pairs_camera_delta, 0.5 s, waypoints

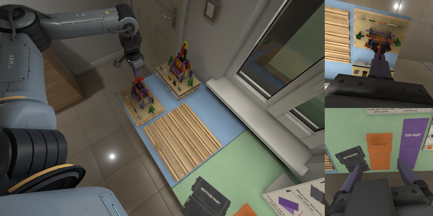R 415 450 431, 0 45 89, 68 66 -33, 94. L -133 -181 737, -1 46 89, -56 -74 38, 3. Base. Head 47 63. Camera 843, 0 -46 -89

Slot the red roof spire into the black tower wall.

R: position x=+0 y=+0 z=-1 | L: position x=+0 y=+5 z=+11 rotation rx=+0.1 ry=+0.0 rz=+0.0 grip=-3 | base forward=+0 left=+0 turn_left=+0.0 | head pan=-0.1 tilt=+0.0
